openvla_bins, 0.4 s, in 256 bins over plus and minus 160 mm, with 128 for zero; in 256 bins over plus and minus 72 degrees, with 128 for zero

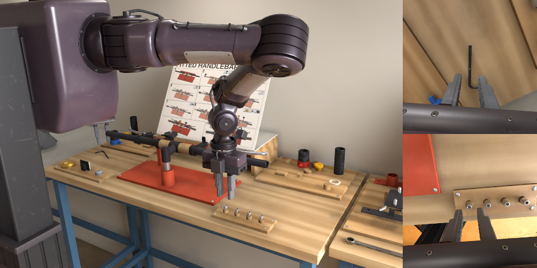R 66 161 1032, 6 95 32, 83 13 -54, 23. L -396 25 1531, 8 97 24, -93 16 -34, 27. Base. Camera 545, -5 -95 -32

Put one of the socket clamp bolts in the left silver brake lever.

129 148 135 128 128 128 52 128 128 128 128 128 128 62 128 128 128
